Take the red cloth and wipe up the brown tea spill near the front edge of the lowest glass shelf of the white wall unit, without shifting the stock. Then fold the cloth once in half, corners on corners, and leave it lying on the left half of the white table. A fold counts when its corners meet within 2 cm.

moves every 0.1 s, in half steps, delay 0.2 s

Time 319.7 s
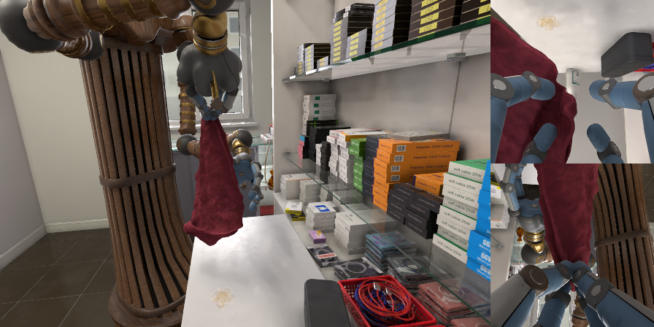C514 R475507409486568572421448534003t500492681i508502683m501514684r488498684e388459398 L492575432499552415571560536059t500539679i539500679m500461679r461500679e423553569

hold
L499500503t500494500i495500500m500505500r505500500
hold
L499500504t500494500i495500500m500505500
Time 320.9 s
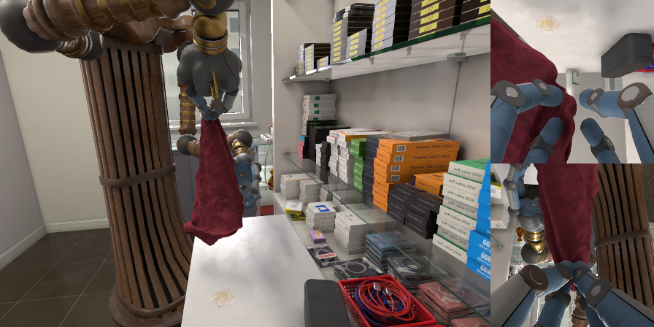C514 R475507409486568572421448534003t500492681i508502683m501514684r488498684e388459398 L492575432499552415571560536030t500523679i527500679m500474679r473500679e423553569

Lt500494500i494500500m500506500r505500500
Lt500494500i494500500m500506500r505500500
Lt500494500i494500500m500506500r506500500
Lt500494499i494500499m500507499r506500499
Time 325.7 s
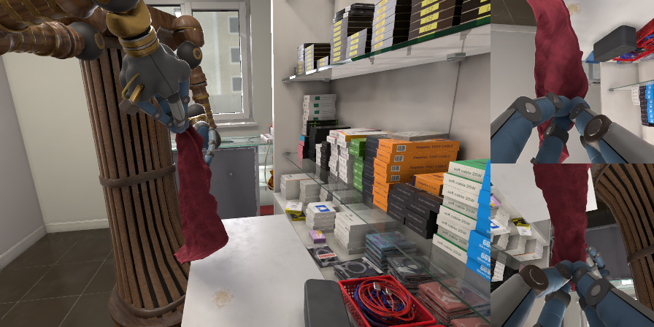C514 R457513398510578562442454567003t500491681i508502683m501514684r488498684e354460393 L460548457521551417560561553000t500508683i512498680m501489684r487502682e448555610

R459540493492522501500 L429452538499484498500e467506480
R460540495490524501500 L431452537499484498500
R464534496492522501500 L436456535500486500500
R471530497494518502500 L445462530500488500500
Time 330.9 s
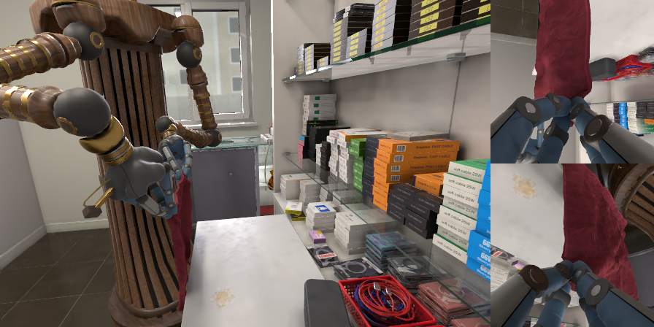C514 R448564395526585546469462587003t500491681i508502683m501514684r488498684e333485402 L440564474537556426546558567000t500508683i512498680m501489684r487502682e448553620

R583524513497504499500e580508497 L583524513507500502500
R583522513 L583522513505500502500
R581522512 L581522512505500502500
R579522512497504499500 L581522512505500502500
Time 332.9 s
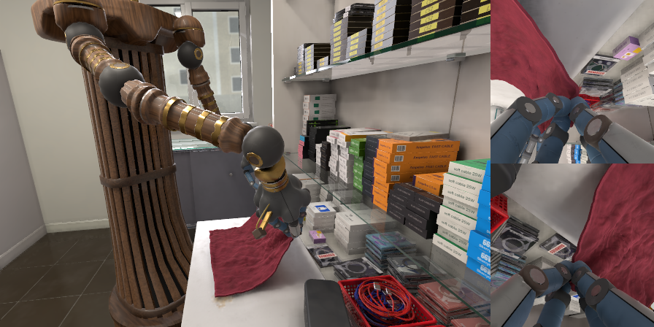C514 R525584403528586542475465590003t500491681i508502683m501514684r488498684e418488423 L516584481530571437542550576000t500508683i512498680m501489684r487502682e461549624

R497498503
hold
hold
hold
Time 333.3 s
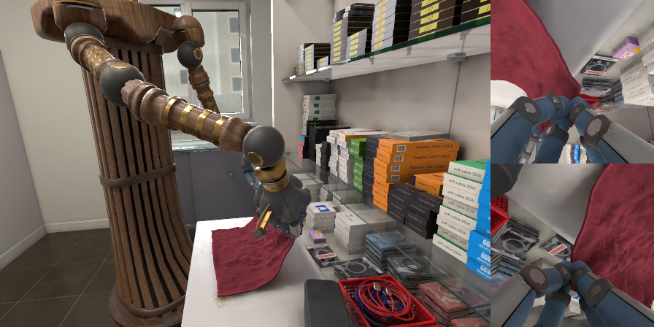C514 R525584403528587541475465590003t500491681i508502683m501514684r488498684e419488424 L516584481531571437542550576000t500508683i512498680m501489684r487502682e461549624

hold
R492496503
R491494503
R492496503 L498498501
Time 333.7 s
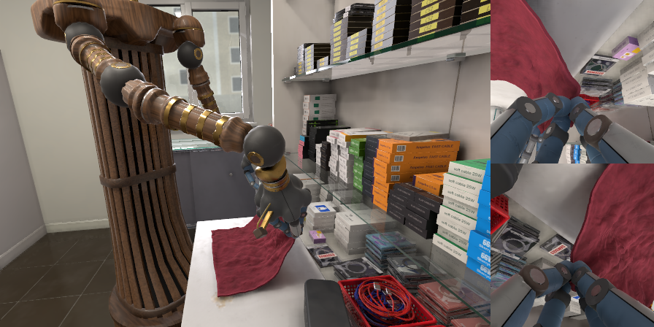C514 R525584403528587541475465590003t500491681i508502683m501514684r488498684e419488424 L516584481531571437542550576000t500508683i512498680m501489684r487502682e461549624

hold
L498498501
R497496503
hold
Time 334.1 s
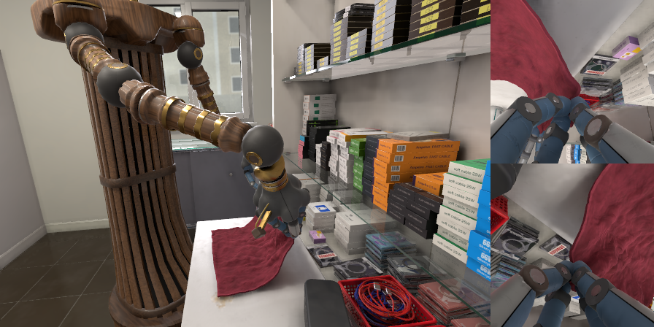C514 R524584403528587541475465590003t500491681i508502683m501514684r488498684e417488423 L516584481531571437542550576000t500508683i512498680m501489684r487502682e461550624

hold
hold
R492500501 L490502501
R485504499 L478504499503498501500
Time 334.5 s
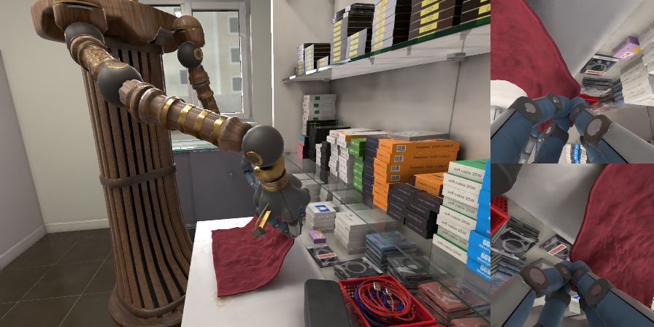C514 R524584403528587541475465590003t500491681i508502683m501514684r488498684e418488423 L516584481531571437542550576000t500508683i512498680m501489684r487502682e461550624

R474510499498498501500 L464510496505496502500
R464516496496498501500 L451516494508494506500
R455522493495498504500 L437522491511494507500
R448526491495496504500e472508487 L432526488513492508500
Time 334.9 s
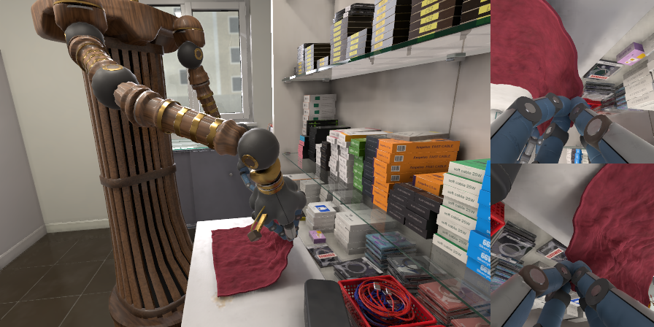C514 R521586402527587540475466591003t500491681i508502683m501514684r488498684e415490421 L511586481531573439540548578000t500508683i512498680m501489684r487502682e459550623

R444530490495496504500e469508485 L432532488516490509500
R442534491493496505500 L434536487519490510500
R442538493493494505500 L437538489519488512500e444520433
R445538494493494505500 L441536489519488512500e439518430
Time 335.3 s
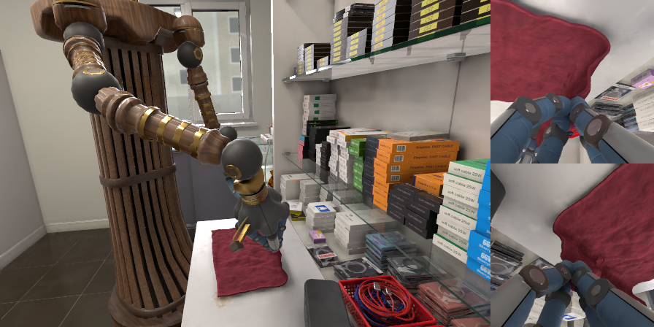C514 R509593400524590537473469591003t500491681i508502683m501514684r488498684e405492416 L497593478529581449532542585000t500508683i512498680m501489684r487501682e454553616

R452532496493496505500 L452532490516490509500
R460526495495496504500 L461526493513492508500
R472518499 L473520497510496505500
R484510502498498501500 L483512500505498502500
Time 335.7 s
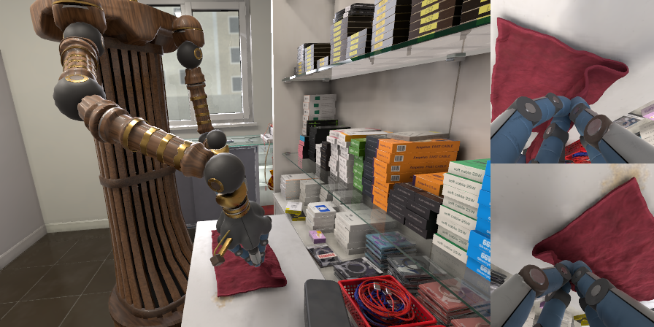C514 R498601398519592534471473592003t500491681i508502683m501514684r488498684e396495414 L485602476526589462522533592000t500508683i512498680m501489684r487501682e444556604

R492504503
hold
hold
hold
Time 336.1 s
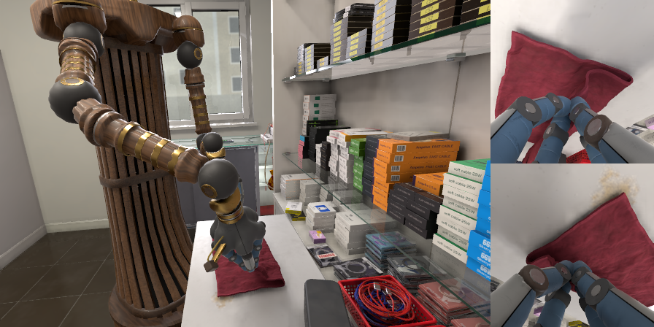C514 R495604397519593533470473591003t500491681i508502683m501514684r488498684e394497413 L482604475525590466520530593000t500508683i512498680m501489684r487501682e441556600

hold
hold
R501498504 L501498504
hold
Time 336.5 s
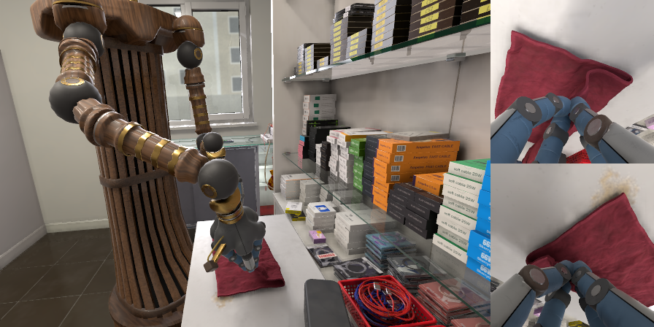C514 R495604397519593533470473591003t500491681i508502683m501514684r488498684e394497413 L482604475525590466520530593000t500508683i512498680m501489684r487501682e441556600

hold
hold
R492496503 L492500503
R485496499 L485500501
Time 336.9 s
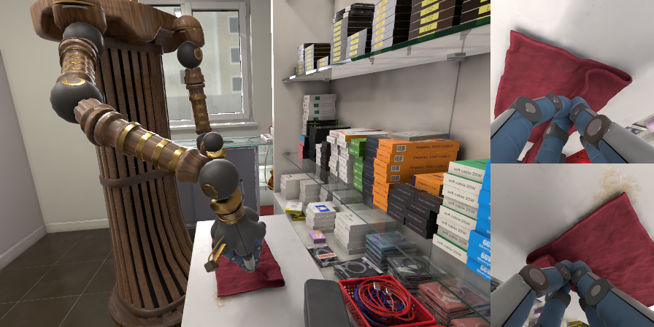C514 R495604397519593533470473591003t500491681i508502683m501514684r488498684e394497413 L482604475525590466520530593000t500508683i512498680m501489684r487501682e441556600

R473502497 L477504500
R467508497 L470510498
R465518498 L467520497
R467526497e492510503 L469528496
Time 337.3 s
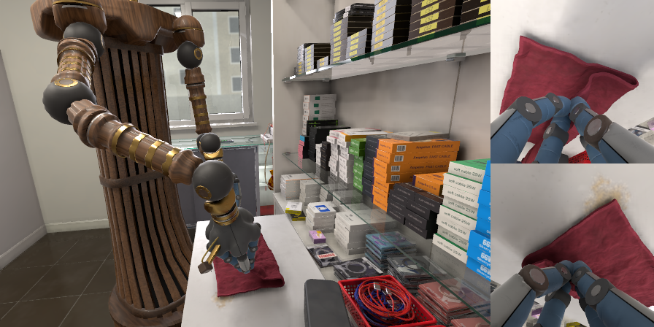C514 R491605397519593533470473592003t500491681i508502683m501514684r488498684e391497412 L478605475525590466519530593000t500508683i512498680m501489684r487501682e441556601

R471532497e500512506 L474534499
R478534497 L479536501
R484532502 L484534502
R487524500 L487526500
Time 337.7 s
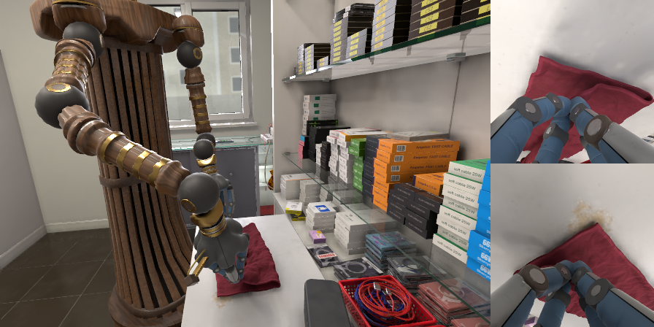C514 R484611395519592533470473591003t500491681i508502683m501514684r488498684e386500412 L472611474525590466519530593000t500508683i512498680m501489684r487501682e441556601

R492516501498500501500 L492516501
R494510502 L494508502
L497504503
hold
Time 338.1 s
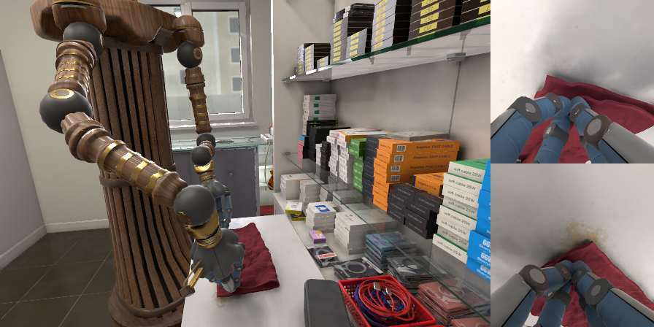C514 R482617395518593533470473592003t500491681i508502683m501514684r488498684e386503414 L470617473525590466520530593000t500508683i512498680m501489684r487501682e441556602

hold
hold
hold
L499498503
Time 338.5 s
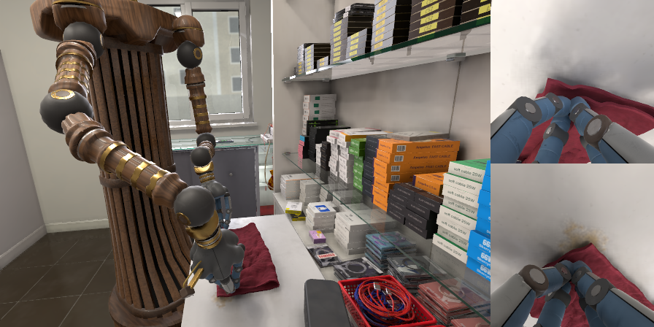C514 R482617395518593533470474592003t500491681i508502683m501514684r488498684e386503414 L469617473525590466520530593000t500508683i512498680m501489684r487501682e441556602

R500498500 L495498504
R499496498 L493498505
R499496498 L493498505
R501496496 L491498503
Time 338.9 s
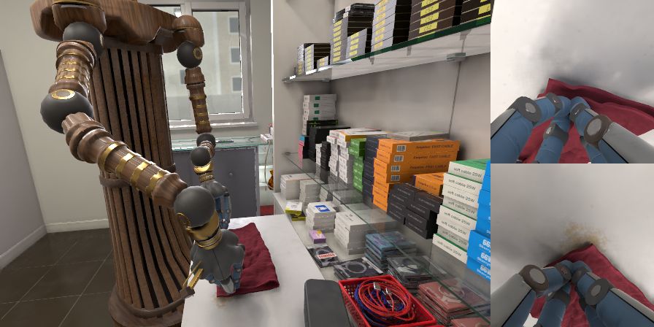C514 R482617395518593533470474592003t500491681i508502683m501514684r488498684e387503414 L469617474525590466520530593000t500508683i512498680m501489684r487501682e441556602

R501496496 L491498503
R501496496 L493496505
R501496496 L493496505
L493498505
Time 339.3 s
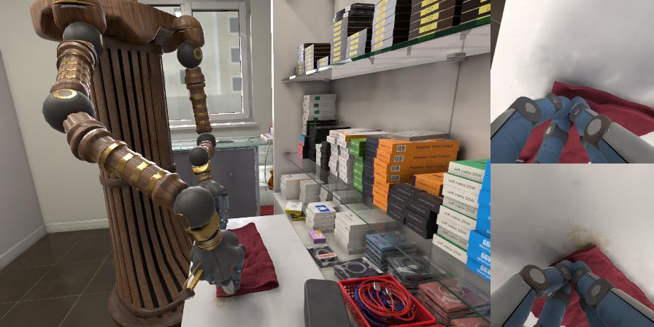C514 R482617393518593533470473592003t500492681i508502683m501514684r488498684e387503415 L467617474525590466520530593000t500508683i512498680m501489684r487501682e442556602

R499496498 L496498506
L498498505
hold
hold
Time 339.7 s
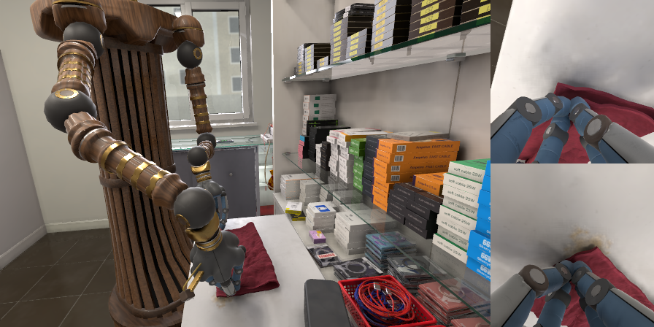C514 R482617393518593533470473591003t500492681i508502683m501514684r488498684e388503415 L466617474525590466520530593000t500508683i512498680m502489684r487501682e442556603

R500496500
hold
hold
R498496501
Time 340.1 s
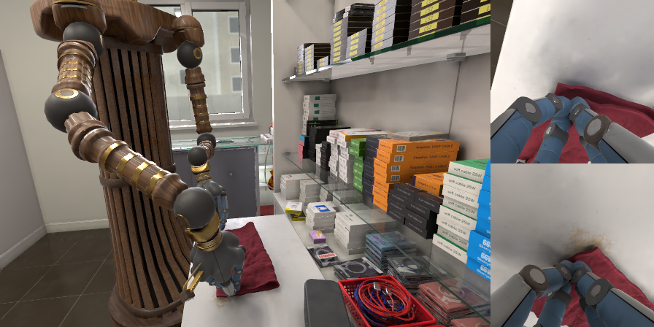C514 R483617393518593533470473591003t500492681i508502683m501514684r488498684e388503415 L466617474525590466520530593000t500508683i512498680m502488684r487501682e442556603

R496496501
R494498502 L497500503
R494498500
R492498501 L499500503
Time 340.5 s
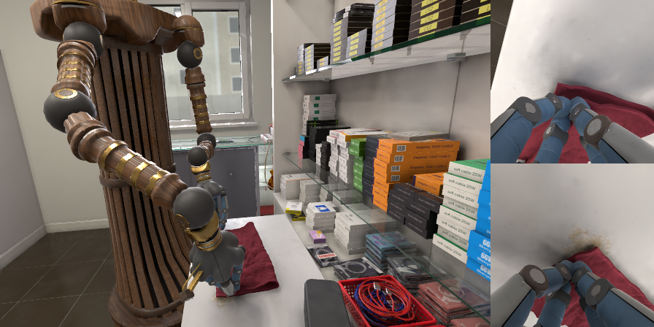C514 R482617393518593533470473591003t500492681i508502683m501514684r488498684e388503415 L466617474525590466520530593000t500508683i512498680m501488684r487501682e442556603

R492500501 L499500503
R494500502 L499500503
hold
R498496501
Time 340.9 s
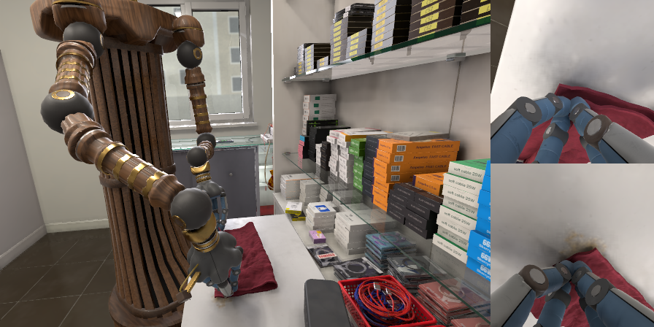C514 R481617393518593533470473592003t500492681i508502683m501514684r488498684e387504415 L466617474525590466520530593000t500508683i512498680m501488684r487501682e442556602

hold
hold
hold
Rt500512492i479498488m499477486r525502487 Lt500485493i484502490m499523488r519499488
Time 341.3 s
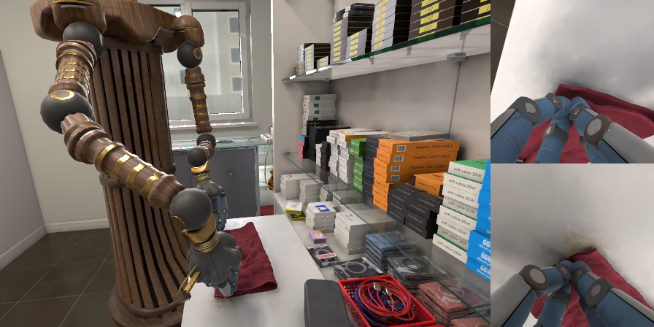C514 R481617393518593533470473592003t500492681i508502683m501514684r488498684e386504415 L466617474525590466520530593000t500508683i512498680m501488684r487501682e442556602

Rt500492499i501498496m499498493r503502495 Lt500504498i503502496m499501494r496499496
Rt500475499i524498497m499519497r479502495 Lt500526498i522502500m499479496r479499500
Rt500472499i531498496m499525498r473502497 Lt500528497i527502500m498473495r475499498
R499496503i531499497m499527497r468501497 Lt500526498i525501501m499472498r476500499
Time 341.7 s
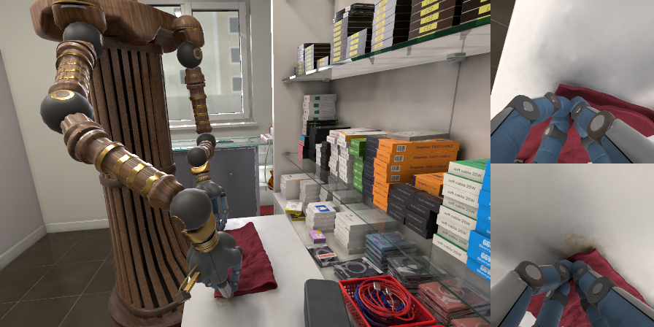C514 R481617393518593533470474592008t500488680i509502683m501515681r488498684e386504415 L466617474525590466520530593002t500509682i513498678m501487683r485500680e442556602

Rt500489499i518500499m500514498r483500498 Lt500513498i513501500m500484499r487500499
Ri507500500m500505499r494500498 Lm500494500r495500500
Rt500498500 Lt500502499
Rr501500501
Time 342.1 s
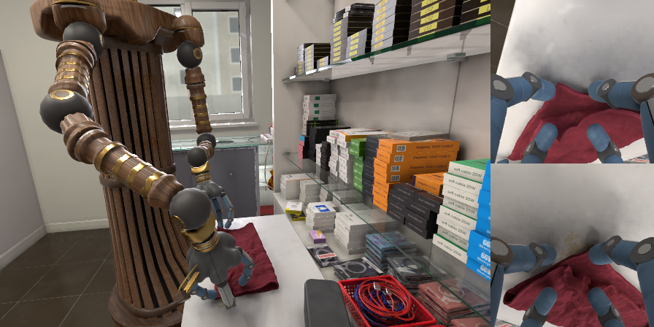C514 R481617392518593533470474592060t500461679i539500678m500540678r459500679e386504414 L466617474525590466520530593059t500539679i539500678m500461679r460500679e442556602

hold
R499496504
R499494504 L501496502
R499492503 L499494503
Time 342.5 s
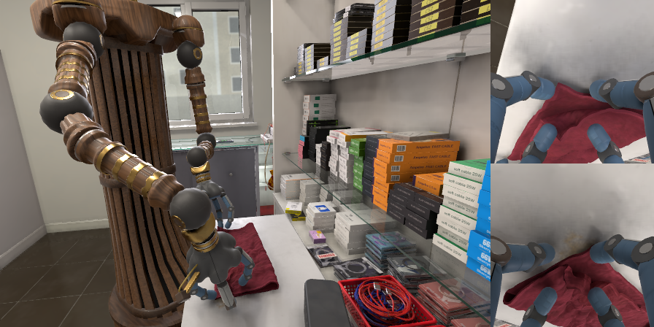C514 R481617392518593533470474592061t500460679i540500679m500540679r460500679e386504414 L466617474525590466520530593060t500540679i540500678m500460679r460500679e442556602

R499492503 L499494503
R499492503 L499494503
L501494502
R499494504 L501494502
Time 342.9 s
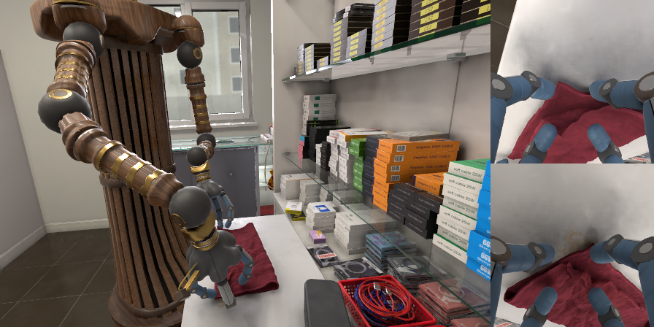C514 R481616392518593533470474592061t500460679i540500679m500540679r460500679e385503414 L466617474525590466520530593060t500540679i540500678m500460679r460500679e442556602

hold
R499496503
hold
hold
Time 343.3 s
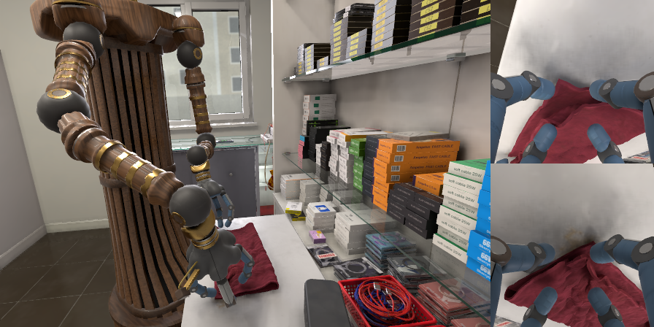C514 R481616393518593533470474592061t500460679i540500679m500540679r460500679e385503414 L466616474525590466520530593060t500540679i540500678m500460679r460500679e441556602

hold
hold
R499494504497500499500 L501496502504498499500
R500488506492502496500 L502492499508498497500
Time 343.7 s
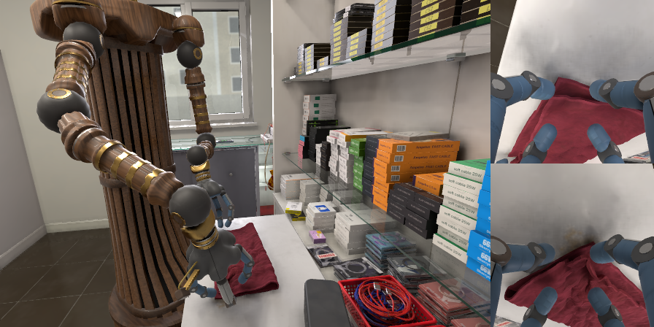C514 R481616392518593533470474592061t500460679i540500679m500540679r460500679e385503414 L466616474525590466520530593060t500540679i540500678m500460679r460500679e441556602

R500482506488504491500e459490481 L504486492513498495500
R503478509485504488500 L508484487516496492500
R509480514483502489500 L514484485516496492500
R517484517486502490500 L519488481514496493500
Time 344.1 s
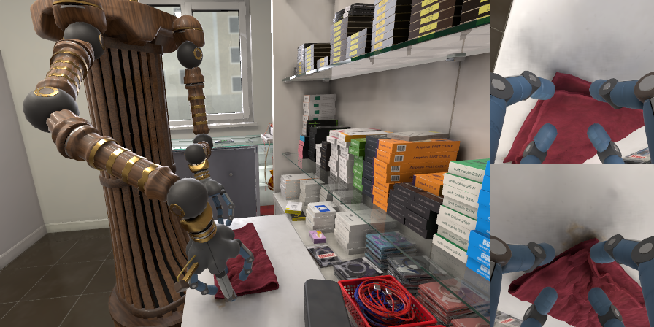C514 R481613393523594526471481594061t500460679i540500679m500540679r460500679e379502411 L467614472528592473519523596060t500540679i540500678m500460679r460500679e438557597

R522492520494502494500 L523494481509498495500
R524498519497500497500 L522500484
R518506515 L519504489502500499500
R510510509 L512506492
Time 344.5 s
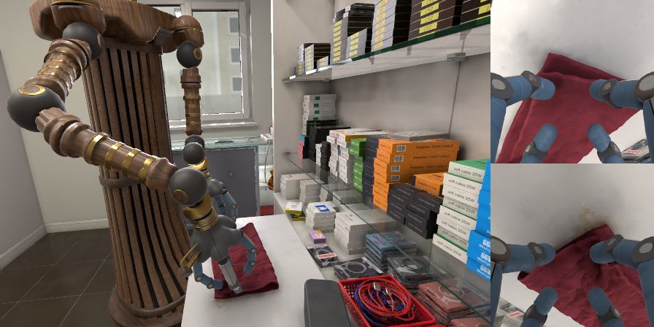C514 R485611396529594518471490595061t500460679i540500679m500540679r460500679e373501409 L471612468532593482518513598060t500540679i540500678m500460679r460500679e429556585

R500512500 L504510499
R494514496 L499510503
R492512496 L499510503
R493510498 L501508502
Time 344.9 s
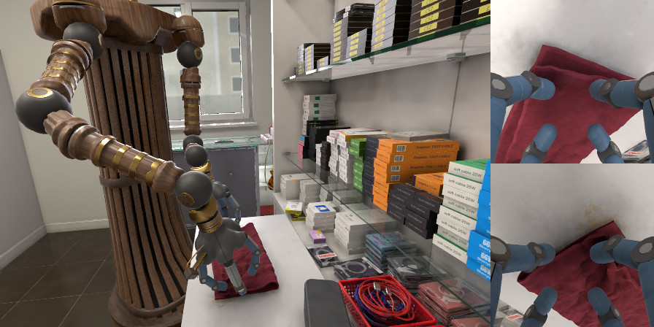C514 R487614396529594518471491595061t500460679i540500679m500540679r460500679e376502410 L473615467532593482518512598060t500540679i540500678m500460679r460500679e427556581

R496508499 L501506504
R498504501
L499500503
R499498503
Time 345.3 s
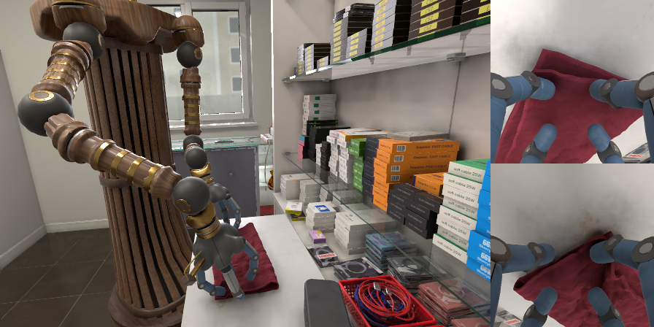C514 R486617396529594518471491595061t500460679i540500679m500540679r460500679e376504411 L474616467533593482518512598060t500540679i540500679m500460679r460500679e427556581

hold
hold
hold
R499500503 L499500503
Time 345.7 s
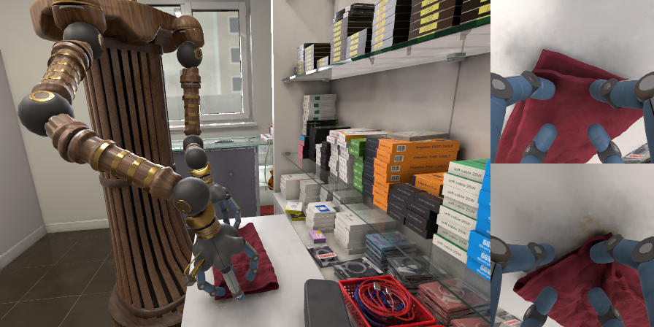C514 R486617395529594518471491595061t500460679i540500679m500540679r460500679e376504411 L473617467533593482518512598060t500540679i540500678m500460679r460500679e427556581

R499502503 L499502503
R501502502
R501502502 L501500504
L501500504
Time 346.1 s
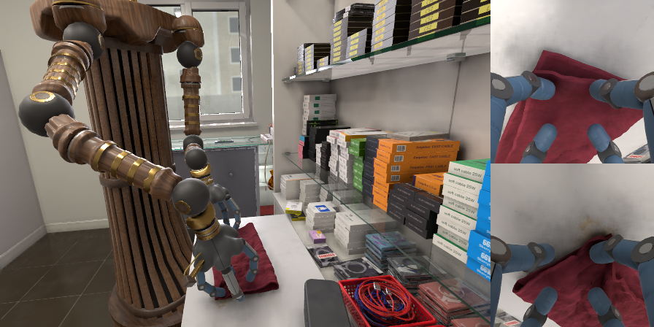C514 R486617395529594518471491595061t500460679i540500679m500540679r460500679e376504412 L473617467533593482518512598060t500540679i540500678m500460679r460500679e427556581

R499500504
L499500503i500499501
Ri501499501
hold
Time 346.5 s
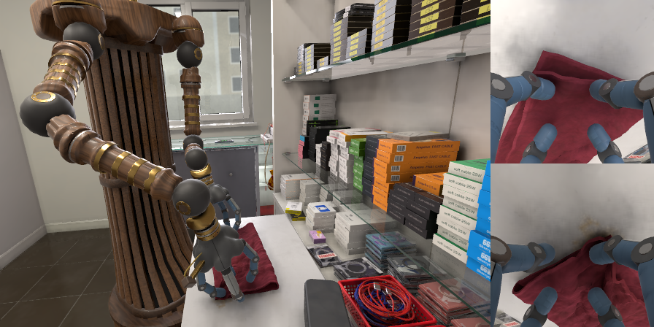C514 R486618395529594518471491595061t500460679i539500678m500540679r460500679e376504412 L473617467532593482518513598060t500540679i540500678m500460679r460500679e428556581

hold
L499500504
Ri502500502 L500500506
Ri503500502 L500500511
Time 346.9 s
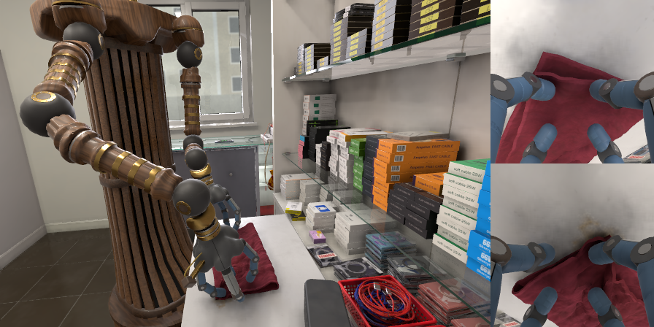C514 R486618395529594518471491595061t500460679i538500678m500540679r460500679e376504412 L473617467532593482518512598060t500540679i539500679m500460679r460500679e428556581

R499500503 L499500515i502501500
L499500515
L498500513i502502501
Ri504499501 L498500511i502502501
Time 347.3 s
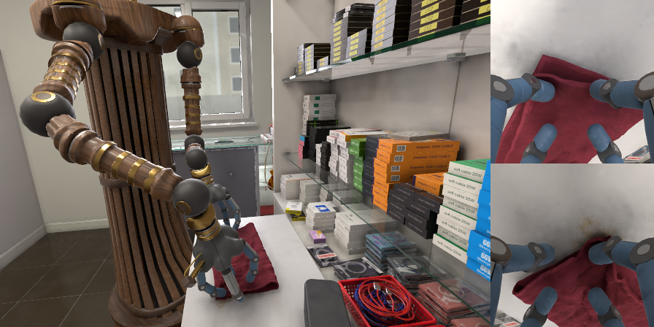C514 R486618395529594518471491595061t500460679i538500679m500540679r460500679e376504412 L473617469533593482518513598060t500540679i539498679m500460679r460500679e429556583

L500500511i502503501
Ri505499501 Li503503501
hold
hold
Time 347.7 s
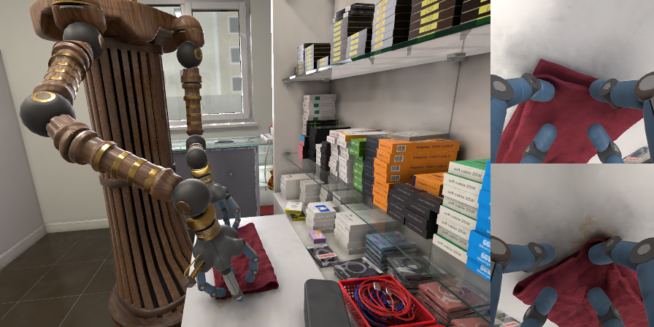C514 R486618395529594518471491595061t500460679i538500679m500540679r460500679e376504412 L473617471533593482518513598060t500540679i539499679m500460679r460500679e430556586

R501498502i506499502 Li504503501
R499494503 Li504504501
R497486503e501492496
R495480504e495488491
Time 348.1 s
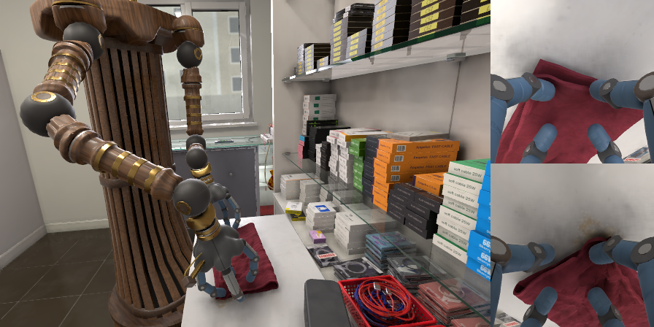C514 R486617395529594518471491595061t500460679i539500679m500540679r460500679e377504412 L473617471532593482518513598060t500540679i539499679m500460679r460500679e430556586

R493472509e486488490
R488468513i498500499e479488488 Li504502501
R484468514i496501499e477488489
R485474516e480492492 Li504501501
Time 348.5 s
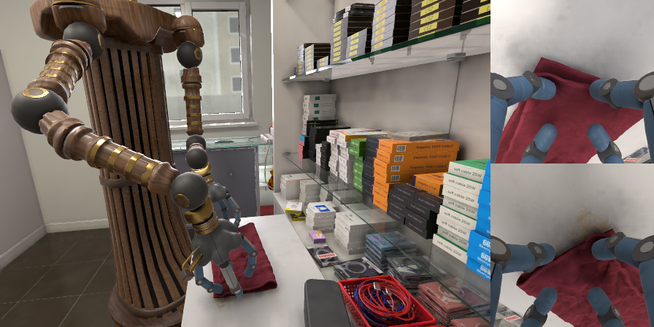C514 R484613396529594517471491595061t500460679i544499680m500540679r460500679e374502410 L473617471532593482518513598060t500540679i539501679m500460679r460500679e430556586

R488480513e487494494
R492488507e495496498 Li504500501
R498492505 Li504500502
R499496504
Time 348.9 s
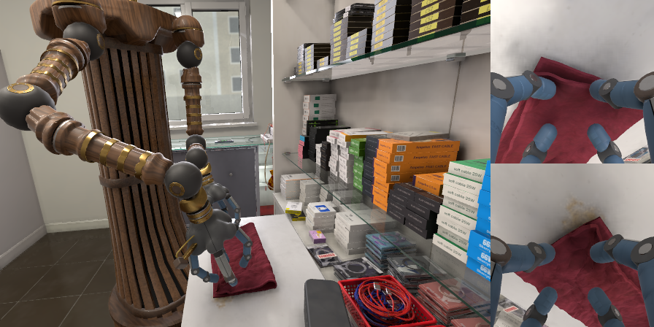C514 R481608399529594517471491595061t500460679i540500679m500540679r460500679e368499407 L473617471532593482518513598060t500540679i539501678m500460679r460500679e430556586

Li504500502
hold
Li504499501
R500496500 L499496503
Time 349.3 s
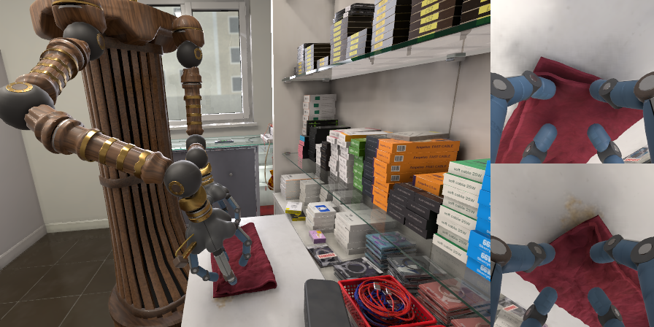C514 R481608399529594518471491595061t500460679i540500679m500540679r460500679e368499407 L473617471532593482518512598060t500540679i540501679m500460679r460500679e430556586

R501494496 L499490503
R500488487 L499482504
R501482480 L499474509i501500501
R504476469503500501500 L497464522498500501500i498500499
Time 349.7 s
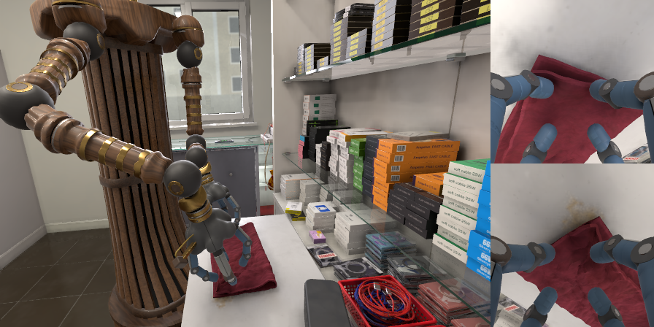C514 R481607398529594518471491595061t500460679i540500679m500540679r460500679e368499407 L473616471532593482518512598060t500540679i542500680m500460679r460500679e430556586

R506470457 L496456536496500501500i497500499
R506464447503500503500 L497450550496500501500
R506460440503500503500 L495446557496500501500
R507458436503500503500 L494444561497500503500i499500500
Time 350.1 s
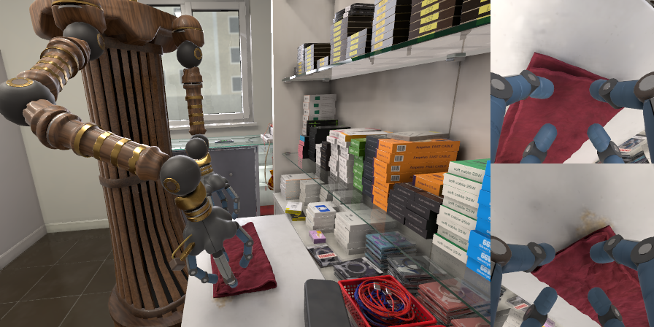C514 R482602389528594519471489595061t500460679i540500679m500540679r460500679e370497406 L472608476532593480518514597060t500540679i541500679m500460679r460500679e433557591

R506458434506500504500e553472500 L495446563497502503500
R507462442e557472499 L494452560
R506466451501498504500 L495458551499500503500
R501476468501498502500 L496470536
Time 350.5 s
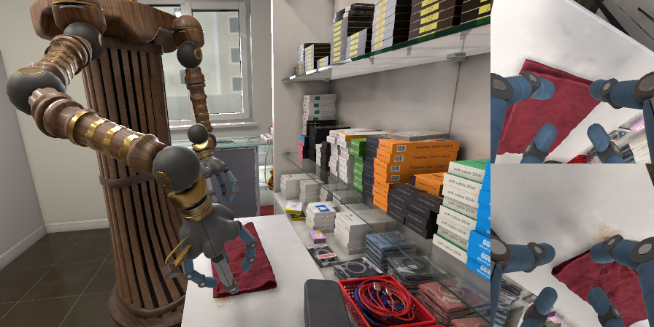C514 R484593375525594524471484594061t500460679i540500679m500540679r460500679e378492405 L471596489530592477519518597060t500540679i540500679m500460679r460500679e442556605

R501484480500500500500 L498482524498500501500
R499492492 L500490511
L499496504
hold
